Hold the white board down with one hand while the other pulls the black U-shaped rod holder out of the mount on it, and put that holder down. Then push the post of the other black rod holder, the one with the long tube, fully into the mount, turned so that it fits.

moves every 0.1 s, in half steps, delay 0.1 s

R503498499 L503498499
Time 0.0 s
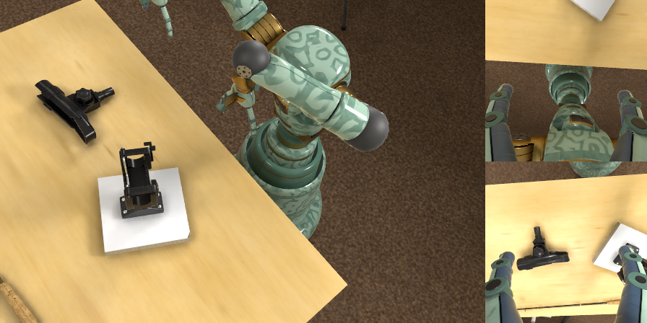C559 R480691445500600500565500424083t500451596i500549597e499678497 L527694386500600500436500577083t500550596i500451597e585670368

R508506489496486507500e490510497 L499506493497506505500
R517520473489466517500e478526500 L491518482492518511500
R522528462488454523500e477530501 L486524475490524515500
R523530460489450526500e486520501 L483526473489524517500
R523530460491450529500e485518499 L484526471488526519500
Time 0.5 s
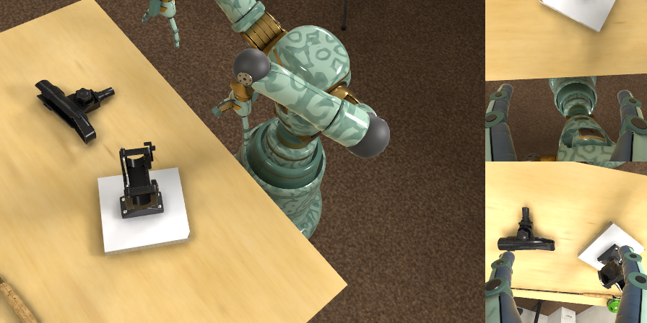C559 R483695439488599492582505443083t500450596i500549597e496682497 L524698382491599495446500584083t500550596i500451597e586671366

R523530460493452530500e483518493 L485526472490526519500
R521530459497452532500 L485528472492524519500
R521530459498452533500 L485526472492524519500
R523530460502454535500 L485526472492526519500
R523528460505456537500 L485526472494526520500
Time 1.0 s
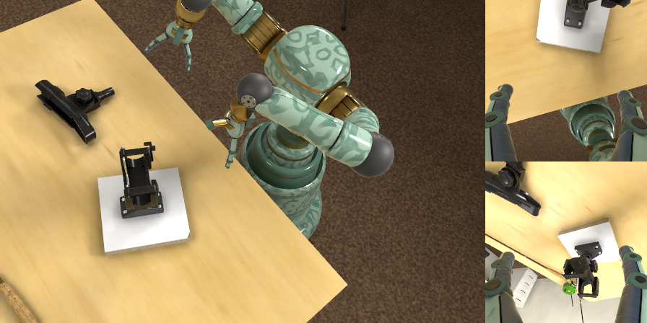C559 R488704427467591477594531485083t500450596i500549597e493686496 L518706374472596490468500595083t500550596i500451597e589677359

R521530459507458538500e487504468 L484526471496524520500
R521530459509460539500 L484526471496524520500
R521530461513462541500 L484526471496526520500
R522530462514462541500 L485526472499526520500
R522530462517464541500 L485528472500524521500
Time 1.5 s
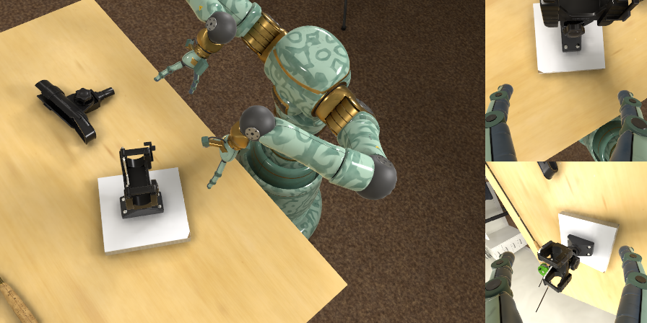C559 R493712416445577467575562523083t500450596i500549597e491685488 L513713366453588496492500600083t500550596i500451597e593686352

R521530461519466542500 L484528471500524521500
R519530460522470543500 L483528473500526521500
R519530460524472544500 L482528475503526520500
R519530460524474544500e515482424 L482528475503526520500
R516532461526476545500e524478420 L480530474503524520500
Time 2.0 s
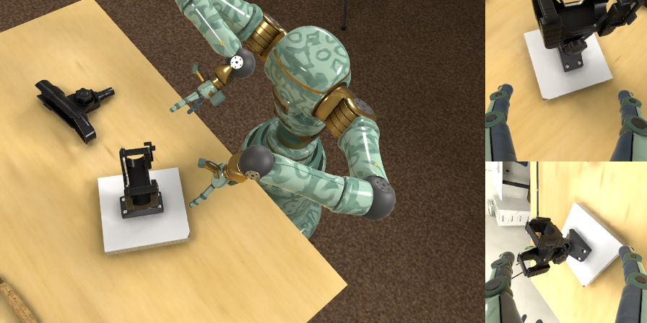C559 R498721404428558462533577555083t500450596i500549597e492681472 L508721358438577511516499599083t500550596i500451597e596698346

R514532460529478544500e533480416 L479532475505524521500
R512532461531480544500e536490415 L477534474506526519500
R510532460533484545500 L475538478506526519500
R508532459533486545500 L472542481508524520500
R504534459533488545500 L472544485507522517500
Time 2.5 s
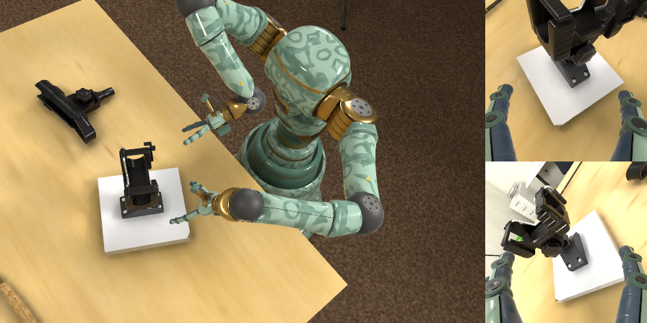C559 R501730393415536461490562578083t500450596i500549597e501677449 L501731351429564531539499592083t500550596i500451597e595710343

R500534457536492544500 L471544491506520514500
R498536456536494544500 L470544498507518513500
R496536457536496544500e539542430 L470544500505516512500
R494536456538498543500e536550435 L470544502504514509500
R494536456539502541500e528558442 L470542502505514507500
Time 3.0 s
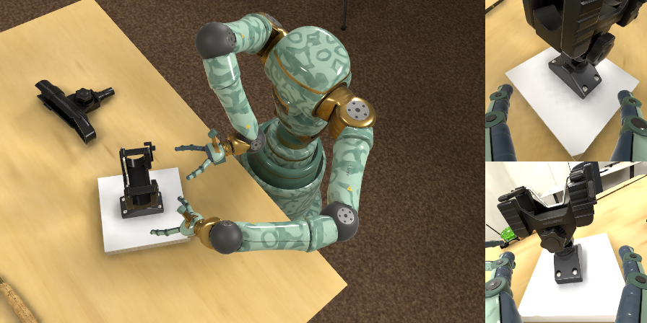C559 R500740380408511463466522591083t500450596i500549597e513684428 L493744349429552547555500584083t500550596i500451597e586723343

R496526469527502530500e513550462 L478532502503510506500
R498510487511500513500e501528485 L491514504
R499500502503500504500
L503496504500500500500
hold
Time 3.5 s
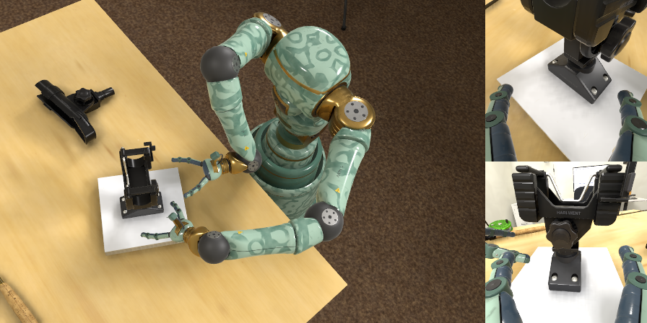C559 R500744374406500465465500594083t500450596i500549597e517693419 L489749349430548552559500581083t500550596i500451597e580728345

hold
hold
R500498504 L502496505
hold
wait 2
R501504503 L500504504e494518503
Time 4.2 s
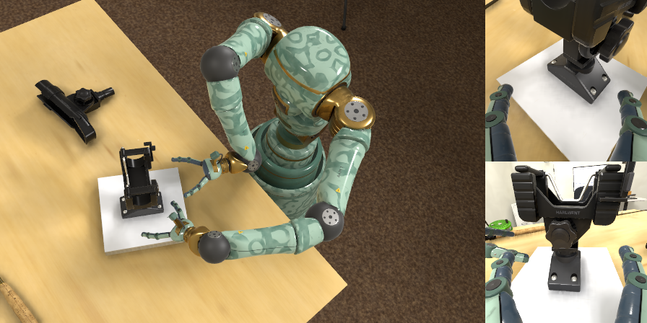C559 R499744374407500465465500593083t500450596i500549597e517693419 L489749349430548552559500581083t500550596i500451597e580728345

R501520503e489526499 L500520504e491554504
R499532502e482542500 L501534503e488578505
R498532504e482542500 L501534503e488578505
R502520505e487530500 L501520503e489560508
Re493514501 L503502504e489536508
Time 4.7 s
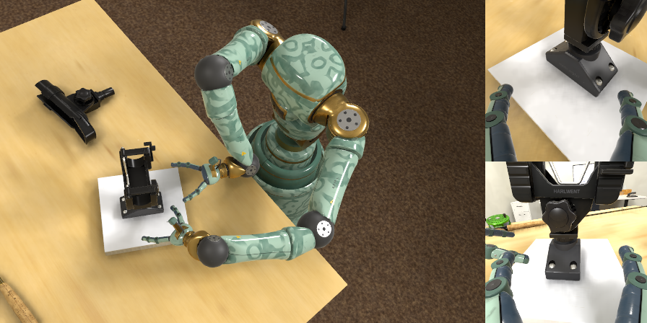C559 R499751374406500465465500594083t500450596i500549597e514700419 L489756349430548552559500581083t500550596i500451597e579742346

hold
hold
hold
E500524
hold
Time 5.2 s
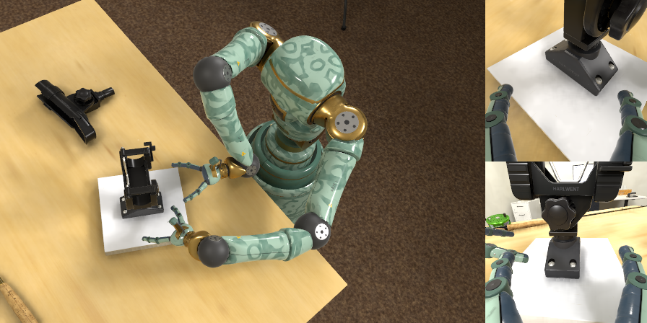C559 R499751375407500465465500593083t500450596i500549597e513702419 L489756349430548552559500581083t500550596i500451597e578747347

hold
hold
hold
hold
R478498491t500501500i500498500 L497510519
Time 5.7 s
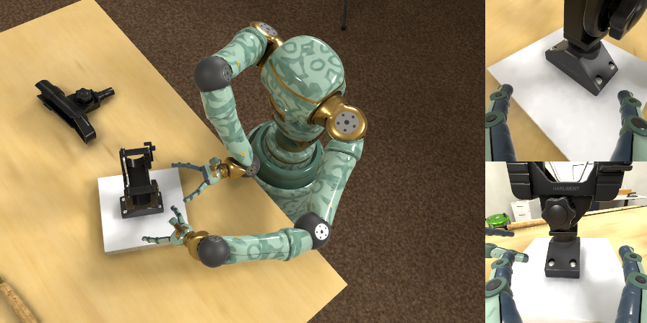C559 R499751375407500465465500593083t500450596i500549597e513702419 L489756349430548552559500581083t500550596i500451597e578747347

R456498481498502499500t500505500i500495500 L494524533
R449500480e475514509 L494528537
R453500482i500498500e467524512 L494526537
R457500487t500511502i500484502 L493526530
R461498488t500501500i500499500 L493522521
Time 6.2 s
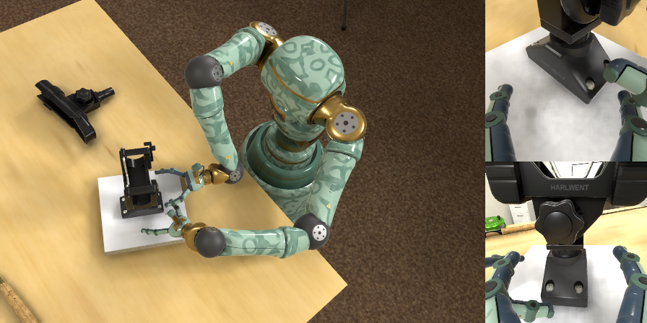C559 R488752369406500466466501594078t500456597i500544597e508704421 L487763357430548552559500581083t500550596i500451597e579750348

R464496488t500509502i500485502e482512509 L495518513
R463498489t500496498i500506498e471526512 L495514509
R463500489t500496499e470528514 L494514508
R466500491i500509498e477526510 L494512508
R480498496e486518506 L497506505
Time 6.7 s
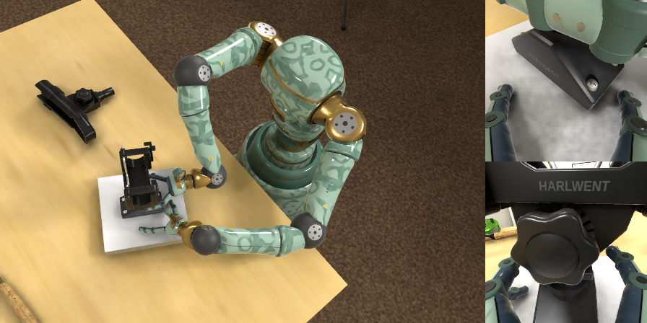C559 R478751365406500465465501594072t500458597i500540597e502708424 L485768359429548552559500581083t500550596i500451597e578753349

hold
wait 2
Rt500506500i500494500 L501506503498500499500
Rt500513500i500488500 L501508503
L504510502
Rt500508500i500489500 L504512502
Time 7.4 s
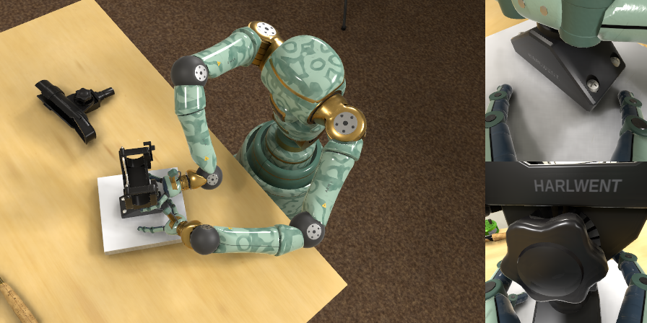C559 R476751365406500465465501594066t500462597i500538597e500710425 L485768360429548552559500581083t500550596i500450597e577753350

Rt500504500i500488500 L502514501i500502500
Rt500503500i500488500 L502516501i500502501
Rt500504500i500490500
Rt500506500i500501500
Rt500508500 Lt500499500
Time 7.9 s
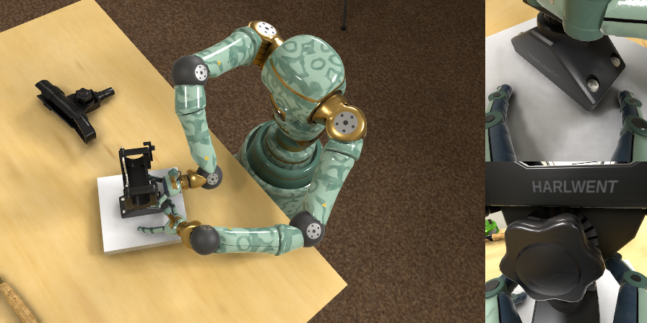C559 R476751365406500465465501594044t500471597i500526597e500710425 L485768360429547552559500581083t500550596i500450596e577753350

Rt500504499i500486497 L503516504
Rt500519495i500463484 Lt500499501i500502501
Rt500532486i500452466 Lt500499501
Rt500535482i500453462 L504516502i500503501
Rt500537479i500453460
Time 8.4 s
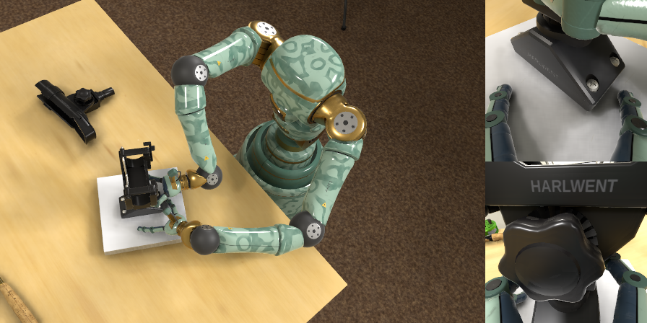C559 R476751365406500465465501594039t500474597i500524596e500710425 L485768360429547552559500581083t500550597i500450597e577753350

R502492501t500537479i500453461 L504518502
R502486501 L504520502
R502480501
R502474501 Li500503501
R502468501
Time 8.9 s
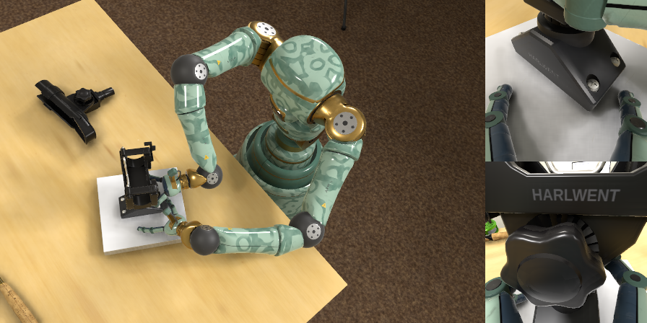C559 R476751365406501465465500594039t500475596i500524596e500709426 L484768359429547552559500581083t500550596i500450596e577754350

R502466501
R501458503 Lt500498500
R501460503 Li500504502
R502462501
R500474500 L504520502496502498500
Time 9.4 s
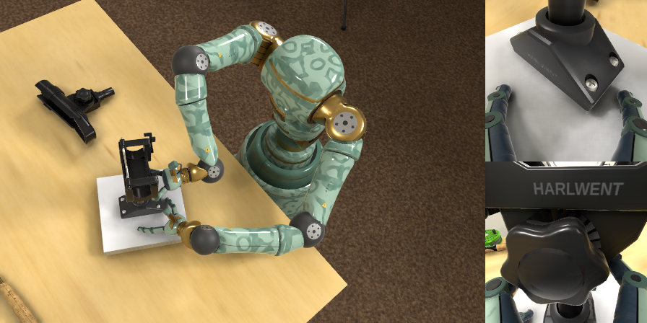C559 R476742365406499465465501594039t500475596i500525596e501704428 L485768360429547552559500581083t500549596i500449596e577753350

R497470501
R499474502 Lt500499501
R501472503 Li500505502
R501468503 Li500506502
R501474503
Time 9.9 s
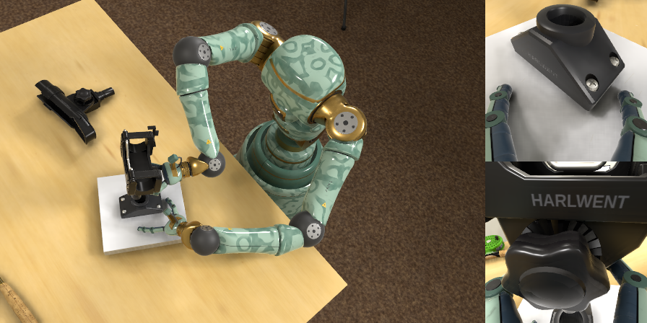C559 R476734365406500465465501594039t500475596i500525596e501700430 L485768359429547552559500580083t500550596i500450597e577754350

R502488501
R500496500
hold
hold
hold
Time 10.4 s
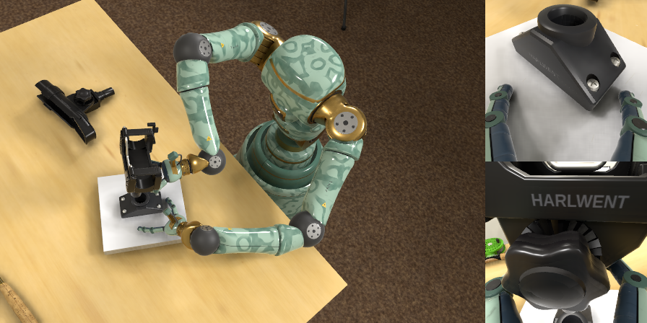C559 R476732365406500465465501594039t500475596i500525596e501698431 L485768359429547552559500580083t500550596i500451597e577754350

hold
Lt500497501
hold
Li500505502
hold
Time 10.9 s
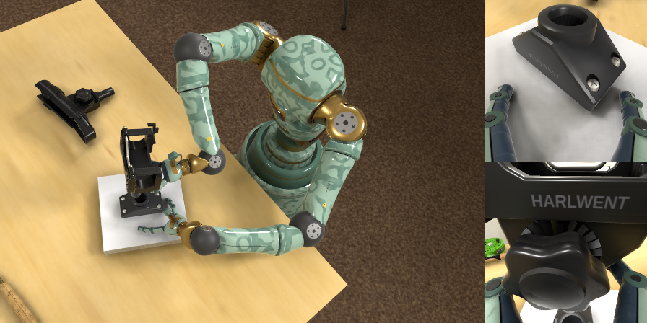C559 R476732365406500465465501594039t500475596i500525596e501698431 L485768360429547552559500580083t500551596i500451597e577754350

Lt500496502
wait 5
Lt500495502
hold
hold
hold
hold
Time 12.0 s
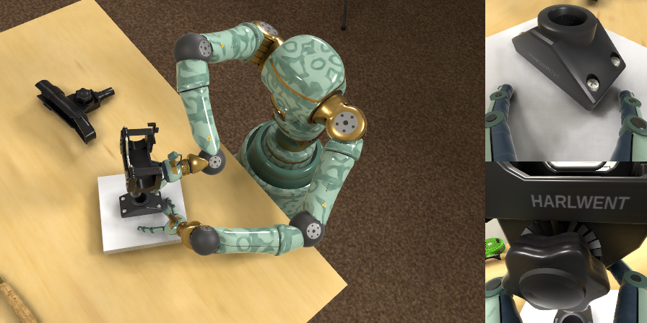C559 R476732365406500465465501594039t500475596i500525596e501698431 L485768360429547553560500580083t500550596i500450597e577754350

Lt500495502
hold
hold
Lt500494502
hold
Li500506502
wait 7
Li500507503
hold
Lt500495502
hold
hold
hold
Li500508502
hold
hold
hold
hold
Li500508503
hold
hold
R521498502501480498500 L507498499
R543500504502458496500 L514476494
R552498509503450495500 L532454483t500497501
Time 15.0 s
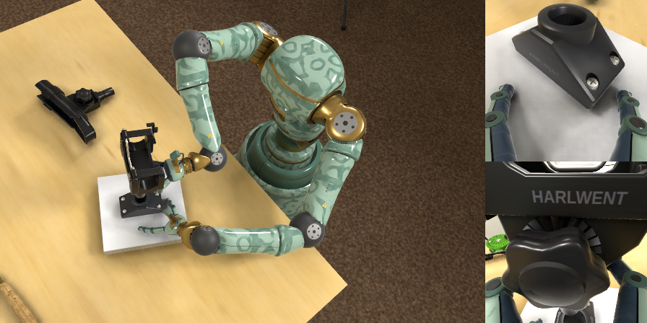C559 R479732365410501456456500590039t500475596i500525596e501697432 L485767359430548552560500580082t500547598i500454598e577753350

R553498510503452495500 L549440472t500502499i500498499
R553500507504452497500 L559438461501500503500t500504498i500494498
R550502504504450497500 L563440454503500504500
R547504505505450496500 L568440448507502508500
R547506505505452496500 L572438445509502514500i500498499
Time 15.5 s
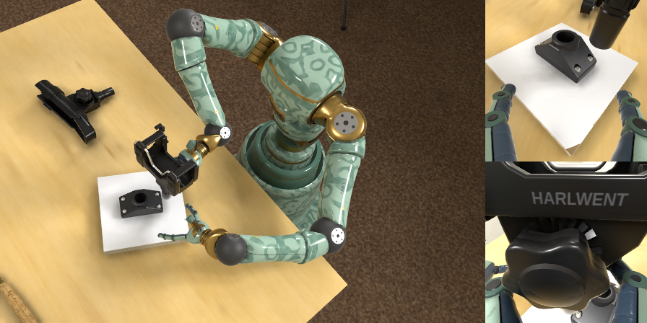C559 R494733365441506420420500559039t500475596i500525596e496692443 L500752349429546553560500580083t500549596i500452597e588747345

R547508505506452497500 L574438442512502515500
R547510505508452497500 L576438441514502516500
R547514505510452498500 L576438441513502518500
R547520505511454497500 L570442444511502517500
R546526504513454498500 L542464468508502511500
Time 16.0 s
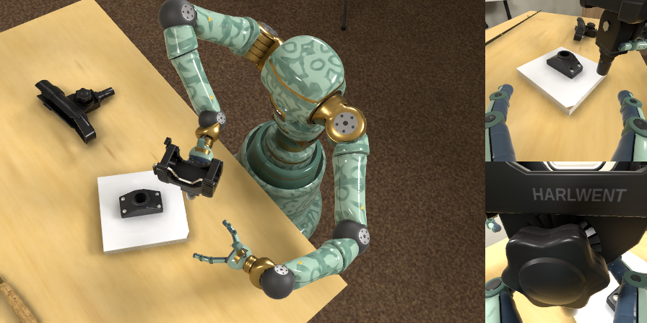C559 R508736366483514403402500518039t500475596i500525596e491693452 L520734332424528559561501579083t500550596i500451597e600744343

R544530503516454499500 L514488491
R544534503518454500500 L501498503
R545538501519454503500
R545540501520456504500
R541540499523460508500
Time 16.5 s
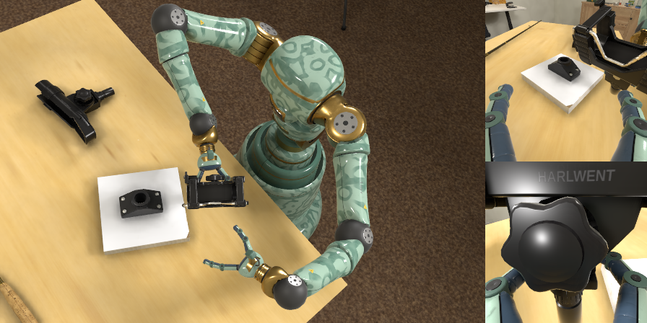C559 R521747366525530408403500474039t500475596i500525596e487700454 L524732329423524560562501579083t500550596i500451597e602742342

R532536490532474512500
R523534483541488517500
R517530480543494518500
R512528481538498518500
R508526484531502514500
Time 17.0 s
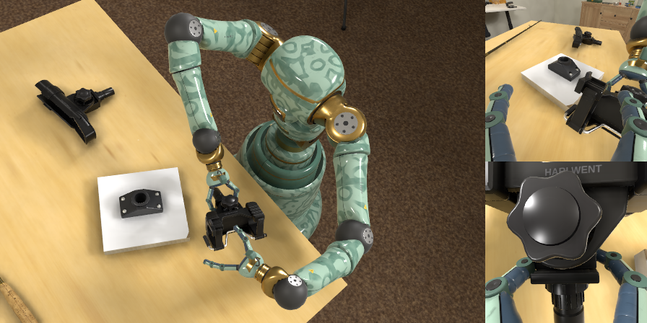C559 R528757362533563430410500457039t500475596i500525596e495694442 L524732329423524560562501579083t500550596i500451597e602742342

R507524486524502510500
R507524488518500509500
R508524489516500508500
R508524489514500507500
R507522490512500507500
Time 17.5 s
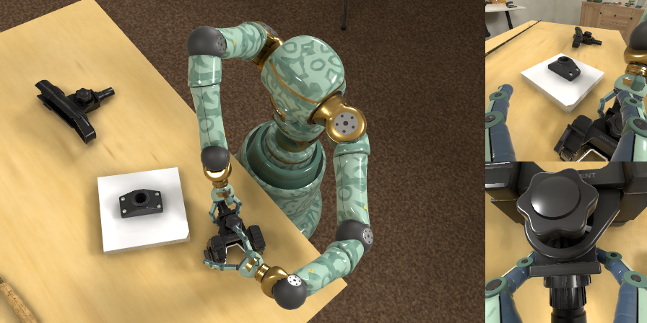C559 R530765357526579445409500458039t500475596i500525596e508690430 L524732329423524560562501579083t500550596i500451597e602743342

R503514495507500504500
hold
hold
hold
Rt500520494i500467487
Rt500500501i500499500
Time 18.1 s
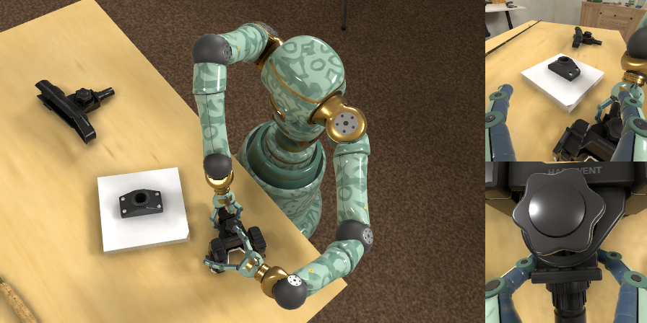C559 R530768356524582449409501458039t500475595i500525596e512692426 L524732329423524560562501579083t500550596i500451597e602743342

R500498504502500501500t500498500i500502500
Rt500496500i500503499
R501498503499500502500t500490500i500509500
R501498503t500480500i500523499
Rt500482501i500521500
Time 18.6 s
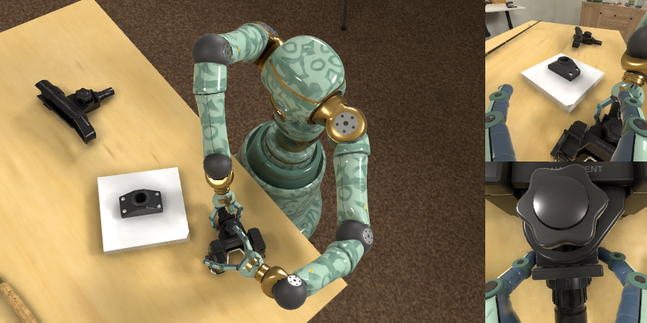C559 R530768356524583449409500458049t500470596i500530596e512692426 L524732329423524560562501579083t500550596i500451597e602743342

Ri500513499
Rt500494500
hold
hold
hold
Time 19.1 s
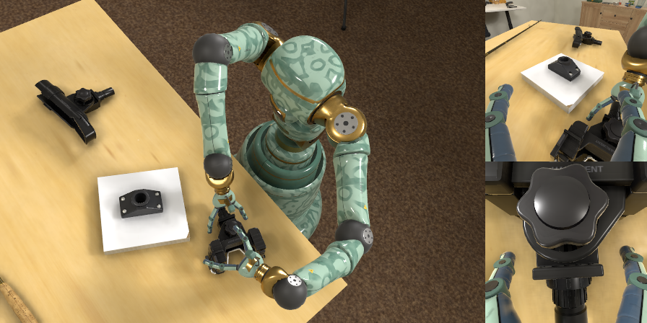C559 R530768356524583449409500458083t500451596i500549596e512691426 L524732329423524560562501579083t500550596i500451597e602743342

hold
R500496504
R496484512
R493468521
R487450534
R476434546500502500500
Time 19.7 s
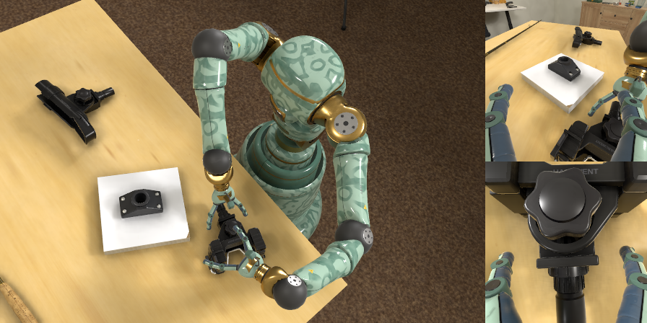C559 R529765358524583449409500458083t500450596i500549596e511689429 L524732329423524560562501579083t500550596i500451597e602743342

R460434558502508501500
R440448568506518501500
R423464573510528503500
R412474576512534504500e488478566
R408480576514536503500e478490568
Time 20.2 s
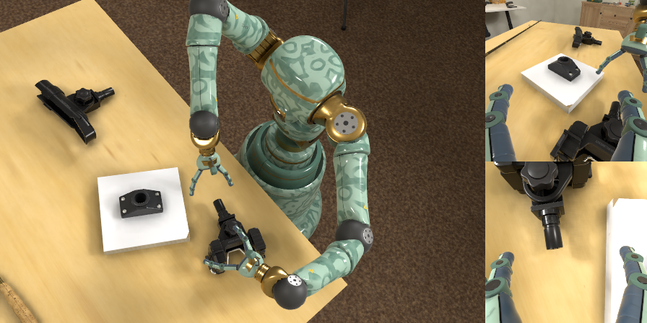C559 R516750374516585450405500470083t500450596i500549596e508677448 L524732329423524560562501579083t500550596i500451597e602743342

R405484577515536501500e465506570
R408486576513536500500e455520573
R408486576513536500500e452528574
R409488574513536500500e457534568
R410492572513536500500e464538560
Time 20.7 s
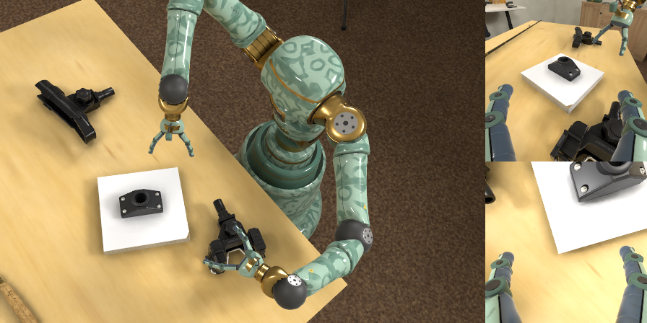C559 R489746394499591459400501504083t500450596i500549596e499679469 L524732329424524560562501579083t500550596i500451597e602743342

R411496571513534498500e465544554
R414500570511534497500e466548548
R415504571511534497500e470552541
R416506569511532497500e472554532
R418508565512532495500e474554524
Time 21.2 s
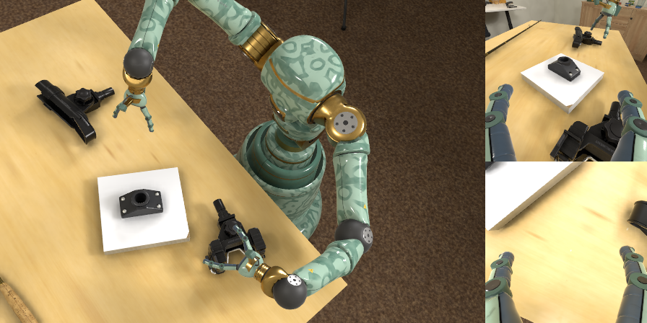C559 R465746414490595472407501537083t500450596i500549596e490691484 L524732329423524560562501579083t500550596i500451597e602743342

R421510565512532495500e475554516
R421514565510532494500e478550507
R419514564510530494500e480548499
R421514565510530494500e481544490
R421516565508532493500e482540479
